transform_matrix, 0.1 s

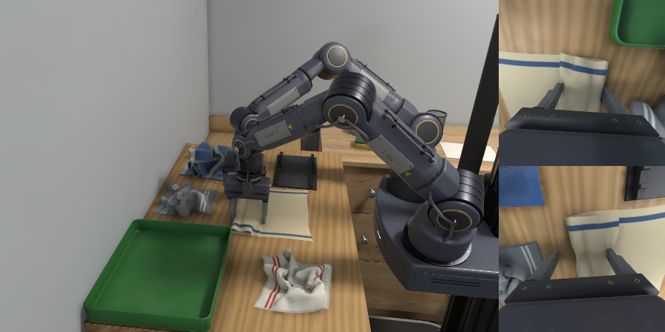R 565 -50 26, 0 0 -100, -100 1 0, 95. L 537 74 16, -1 0 -100, 100 -1 -1, 76. Base. Camera 419 1105 706, 10 -88 -46, -99 -12 2
right matrix: -0.006 -1.000 -0.003 0.565 -1.000 0.006 0.001 -0.050 -0.001 0.003 -1.000 0.026; gripper: 0.095
left matrix: 0.010 1.000 -0.006 0.537 1.000 -0.010 0.001 0.074 0.001 -0.006 -1.000 0.016; gripper: 0.076
base: 0.000 0.000 0.000

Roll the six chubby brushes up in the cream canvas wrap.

right matrix: -0.006 -1.000 0.002 0.560 -1.000 0.006 0.001 -0.050 -0.001 -0.002 -1.000 0.024
left matrix: 0.010 1.000 -0.005 0.537 1.000 -0.010 0.002 0.073 0.002 -0.005 -1.000 0.016
